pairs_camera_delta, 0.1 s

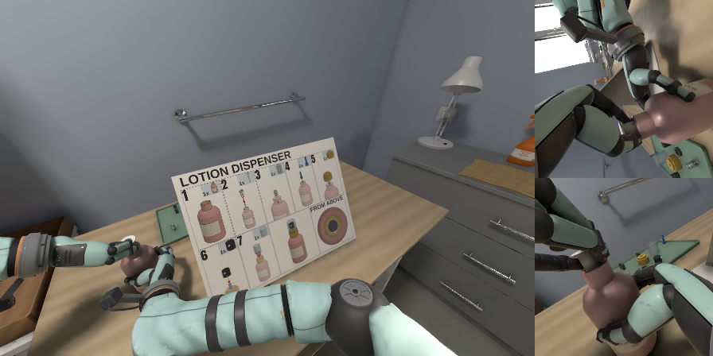R -287 202 446, -87 17 46, 32 -53 79, 60, tips 13 4 104, 18 76 105, 3 76 105. L -292 142 405, 13 9 99, -99 -1 13, 8, tips 13 -24 104, 13 -52 105, 5 -38 53. Base. Camera 464, -3 -84 -54

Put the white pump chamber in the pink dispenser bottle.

R: position x=+0 y=+0 z=+0 rotation rx=-0.1 ry=+0.0 rz=+0.0 grip=-15 thumb thumb_x=+4 thumb_y=+47 thumb_z=-14 index index_x=+0 index_y=-33 index_z=-6 middle middle_x=+1 middle_y=-17 middle_z=-2 | L: position x=+0 y=+0 z=+0 grip=-8 thumb thumb_x=+0 thumb_y=-1 thumb_z=-1 index index_x=+0 index_y=+0 index_z=+1 middle middle_x=+0 middle_y=+0 middle_z=+1 | base forward=+0 left=+0 turn_left=+0.0
